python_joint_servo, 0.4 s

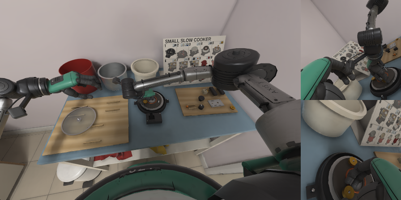R joints 86 18 -105 99 52 -98 131, 458 -40 50, 0 0 -100, 70 -72 0, 26, tips 15 27 124, 24 69 125, 6 68 125, -10 43 56, -22 42 50. L joints 8 42 5 115 105 -70 -54, 426 175 197, 20 -55 -81, -27 77 -58, 46, tips 15 -16 125, 24 -77 125, 6 -77 125, -10 -40 66, -21 -39 60. Torso joints 313. Base. Head -9 48. Camera 102 -12 512, 61 -10 -79, -16 -99 1
right.servo_j([1.503, 0.316, -1.838, 1.733, 0.905, -1.718, 2.290])
right.gripper.move(0.026)
right.move_thumb(0.015, 0.027, 0.124)
right.move_index(0.024, 0.069, 0.125)
right.move_middle(0.006, 0.068, 0.125)
right.move_ring(-0.010, 0.043, 0.056)
right.move_little(-0.022, 0.042, 0.050)
left.servo_j([0.134, 0.729, 0.094, 2.000, 1.825, -1.222, -0.938])
left.gripper.move(0.046)
left.move_thumb(0.015, -0.016, 0.125)
left.move_index(0.024, -0.077, 0.125)
left.move_middle(0.006, -0.077, 0.125)
left.move_ring(-0.010, -0.040, 0.066)
left.move_little(-0.021, -0.039, 0.060)
torso.move(0.313)
base.move(0.000, 0.000, 0.000)
head.move(-0.158, 0.846)

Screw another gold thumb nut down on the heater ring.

right.servo_j([1.640, 0.590, -2.007, 1.990, 0.689, -1.125, 1.634])
right.gripper.move(0.028)
right.move_thumb(0.015, 0.026, 0.124)
right.move_index(0.024, 0.067, 0.124)
right.move_middle(0.006, 0.069, 0.125)
right.move_ring(-0.010, 0.041, 0.062)
right.move_little(-0.022, 0.040, 0.056)
left.move_middle(0.006, -0.076, 0.125)
